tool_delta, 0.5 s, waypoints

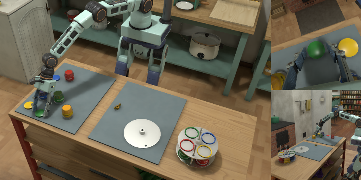R -477 1166 1083, -24 87 -44, -88 0 48, 66. Base. Camera 1999, 2 68 73, 100 -3 0

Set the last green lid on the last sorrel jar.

R500500500500500500474 B500500500
